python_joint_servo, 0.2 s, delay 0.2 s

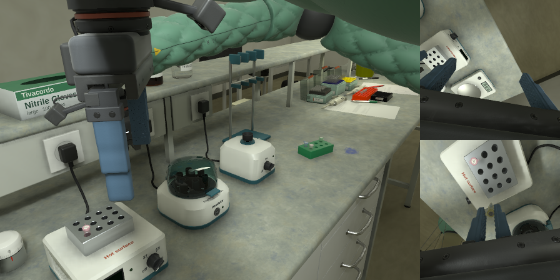R joints -57 139 58 87 -65 83 11, 870 -301 187, -1 0 -100, 45 -89 -1, 15. L joints 116 14 -94 79 -66 97 -115, 804 -97 327, 0 0 -100, 0 100 0, 110. Torso joints 585. Camera 737 200 465, -4 -92 -39, -100 5 -3
right.servo_j([-0.998, 2.427, 1.010, 1.512, -1.136, 1.449, 0.185])
right.gripper.move(0.015)
left.servo_j([2.022, 0.248, -1.637, 1.375, -1.158, 1.696, -2.002])
left.gripper.move(0.110)
torso.move(0.585)

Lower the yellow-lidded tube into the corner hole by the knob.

right.servo_j([-1.026, 2.444, 1.012, 1.485, -1.146, 1.428, 0.176])
right.gripper.move(0.011)
left.servo_j([2.022, 0.249, -1.637, 1.379, -1.159, 1.694, -1.999])
torso.move(0.587)
